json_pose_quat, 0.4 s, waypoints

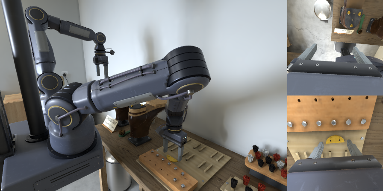R 438 -288 28, 0 0 -100, -4 100 0, 72. L 363 257 341, 0 0 -100, 0 -100 0, 110. Base. Camera -43 -671 473, 61 75 -27, 78 -63 0
{"right": {"position": [0.438, -0.288, 0.028], "rotation": [0.001, 0.021, -1.000, -0.002], "gripper": 0.072}, "left": {"position": [0.363, 0.257, 0.341], "rotation": [0.000, 1.000, 0.000, -0.001], "gripper": 0.110}, "base": [0.000, 0.000, 0.000]}

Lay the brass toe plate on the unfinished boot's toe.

{"right": {"position": [0.437, -0.288, 0.012], "rotation": [0.002, 0.020, -1.000, -0.001], "gripper": 0.032}, "left": {"position": [0.363, 0.258, 0.340]}}
